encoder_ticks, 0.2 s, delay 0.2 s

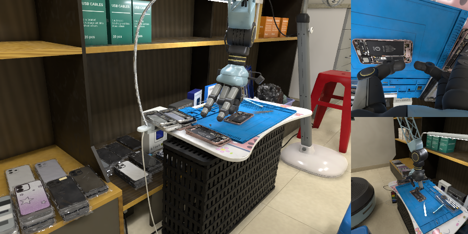R joints -20 86 -22 72 -129 -37 12, 760 105 34, -9 8 -99, -77 63 12, 19, tips 0 -22 158, 30 122 159, 0 21 161, -30 122 159. Torso joints 459. Camera -127 329 338, 94 -4 -34, -3 -100 3
1818,3029,1802,2870,575,1627,2187,19,0,-22,158,30,122,159,0,21,161,-30,122,159,459

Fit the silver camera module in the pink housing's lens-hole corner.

1867,2891,1918,3080,677,1866,1994,40,0,-33,159,30,126,155,0,30,161,-30,126,156,459
